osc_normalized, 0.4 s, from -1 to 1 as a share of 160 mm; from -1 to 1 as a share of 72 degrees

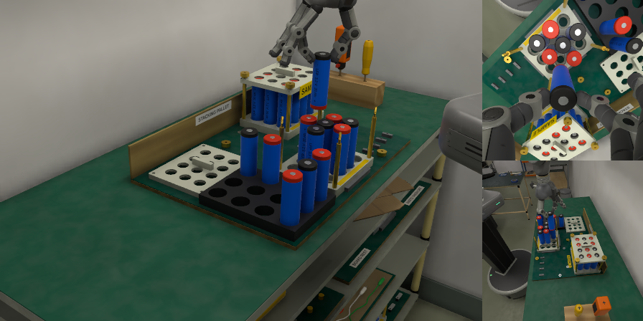R 552 90 282, 1 3 -100, 31 95 3, 30, tips 0 -27 175, 30 94 176, 0 26 177, -30 102 174. Base. Camera -393 843 623, 77 -45 -45, -50 -87 2

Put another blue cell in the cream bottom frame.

[-0.002, 0.006, -0.264, 0.000, 0.000, 0.021, 0.79, 0.000, 0.000, 0.000, 0.000, 0.000, 0.000, 0.000, 0.000, 0.000, 0.000, 0.000, 0.000, 0.000, 0.000, 0.000]
